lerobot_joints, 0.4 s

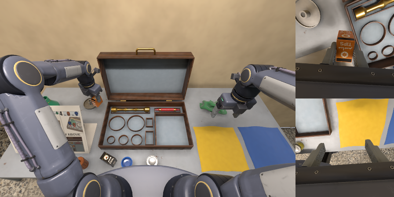R joints 1 1 -11 111 -21 64 -3, 352 -334 302, 0 0 -100, 0 -100 0, 87. L joints 5 38 -6 84 -20 56 -25, 529 302 188, 0 0 -100, -44 -90 0, 33. Torso joints 592. Base. Head 0 52. Camera 49 0 800, 62 0 -79, 0 -100 0
{"right_j1.pos": 1.2, "right_j2.pos": 1.4, "right_j3.pos": -11.1, "right_j4.pos": 111.4, "right_j5.pos": -21.3, "right_j6.pos": 64.2, "right_j7.pos": -3.5, "right_grip.pos": 79, "left_j1.pos": 5.0, "left_j2.pos": 38.1, "left_j3.pos": -5.6, "left_j4.pos": 84.4, "left_j5.pos": -19.8, "left_j6.pos": 55.7, "left_j7.pos": -24.6, "left_grip.pos": 30, "t1.pos": 592.4, "forward.pos": 0.0, "left.pos": 0.0, "turn_left.pos": 0.0, "pan.pos": 0.0, "tilt.pos": 51.6}

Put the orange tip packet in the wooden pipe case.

{"right_j1.pos": 1.2, "right_j2.pos": 1.4, "right_j3.pos": -11.1, "right_j4.pos": 111.4, "right_j5.pos": -21.3, "right_j6.pos": 64.2, "right_j7.pos": -3.5, "right_grip.pos": 79, "left_j1.pos": -6.6, "left_j2.pos": 39.4, "left_j3.pos": -7.2, "left_j4.pos": 91.3, "left_j5.pos": -19.6, "left_j6.pos": 51.4, "left_j7.pos": -5.5, "left_grip.pos": 28, "t1.pos": 592.4, "forward.pos": 0.0, "left.pos": 0.2, "turn_left.pos": 0.0, "pan.pos": 0.0, "tilt.pos": 51.6}
